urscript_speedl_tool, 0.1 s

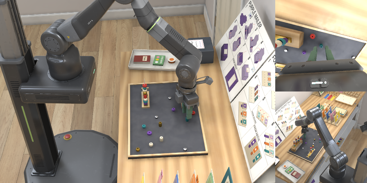R 124 1190 1283, 0 100 0, 34 0 -94, 27. Camera 1244, -4 64 77, 100 6 0

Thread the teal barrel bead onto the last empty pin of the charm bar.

speedl(in_tool([0.004, 0.009, 0.070, 0.00, 0.00, 0.00]), a=5)
rq_move(191)
